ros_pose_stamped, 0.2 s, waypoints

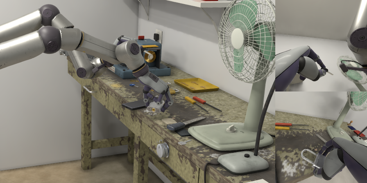R 771 -77 55, 2 26 -97, 89 -44 -10, 50, tips 17 18 137, 25 84 138, 5 84 138, -11 28 71. L 721 60 254, 84 -54 0, -3 -4 -100, 0, tips 17 -42 136, 23 -58 138, 5 -32 80, -11 -28 71. Camera 415 -1747 608, 16 95 -28, 99 -16 3
right_pose: {position: {x: 0.7711, y: -0.0766, z: 0.0547}, orientation: {x: -0.846, y: -0.518, z: -0.077, w: 0.104}}
right_gripper: {position: 0.0497}
right_thumb: {thumb_x: 0.0168, thumb_y: 0.0178, thumb_z: 0.1367}
right_index: {index_x: 0.0254, index_y: 0.0838, index_z: 0.1378}
right_middle: {middle_x: 0.0055, middle_y: 0.0840, middle_z: 0.1377}
right_ring: {ring_x: -0.0110, ring_y: 0.0277, ring_z: 0.0713}
left_pose: {position: {x: 0.7210, y: 0.0598, z: 0.2535}, orientation: {x: -0.356, y: 0.613, z: -0.629, w: 0.320}}
left_gripper: {position: 0.0000}
left_thumb: {thumb_x: 0.0168, thumb_y: -0.0419, thumb_z: 0.1363}
left_index: {index_x: 0.0230, index_y: -0.0576, index_z: 0.1377}
left_middle: {middle_x: 0.0055, middle_y: -0.0323, middle_z: 0.0800}
left_ring: {ring_x: -0.0110, ring_y: -0.0276, ring_z: 0.0705}

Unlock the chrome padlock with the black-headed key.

right_pose: {position: {x: 0.7633, y: -0.0997, z: 0.0590}, orientation: {x: -0.871, y: -0.458, z: -0.089, w: 0.154}}
right_gripper: {position: 0.0351}
right_thumb: {thumb_x: 0.0195, thumb_y: 0.0520, thumb_z: 0.1276}
right_index: {index_x: 0.0245, index_y: 0.0668, index_z: 0.1345}
right_middle: {middle_x: 0.0055, middle_y: 0.0672, middle_z: 0.1326}
right_ring: {ring_x: -0.0109, ring_y: 0.0274, ring_z: 0.0719}
left_pose: {position: {x: 0.7135, y: 0.0347, z: 0.2460}, orientation: {x: -0.334, y: 0.630, z: -0.615, w: 0.337}}
left_thumb: {thumb_x: 0.0208, thumb_y: -0.0575, thumb_z: 0.1310}
left_index: {index_x: 0.0218, index_y: -0.0441, index_z: 0.1321}
left_middle: {middle_x: 0.0055, middle_y: -0.0322, middle_z: 0.0792}
left_ring: {ring_x: -0.0110, ring_y: -0.0276, ring_z: 0.0707}
